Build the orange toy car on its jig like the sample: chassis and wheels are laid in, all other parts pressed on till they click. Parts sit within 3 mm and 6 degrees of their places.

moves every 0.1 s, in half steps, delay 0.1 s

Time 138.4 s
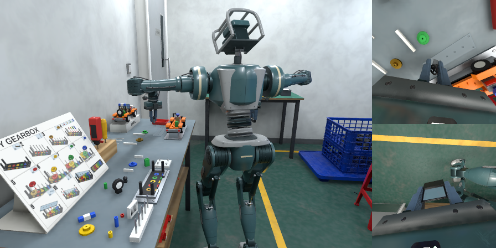C515 R621604666500600500516500401052e690532642 L450599634497600499578503562016e438534560

L598484510498430500500
L596484513498432500500
L594484513498434499500
L587486509498438499500
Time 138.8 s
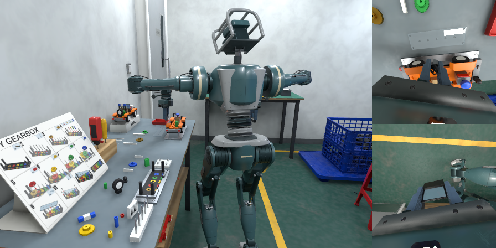C515 R621604666500600500516500401052e690532642 L470595636497600496540505592016e436533571

L564500506498454500500
L536514503500472500500
L515516502
L504506501500496498500
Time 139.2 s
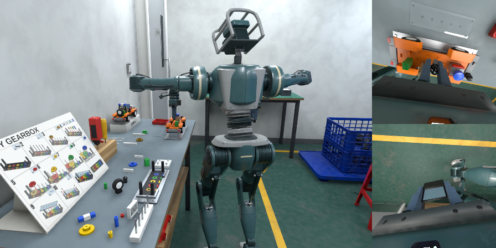C515 R621604666500600500516500401052e690532642 L482596638499600495512505599016e436532582

hold
hold
hold
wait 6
L497510505502500501500
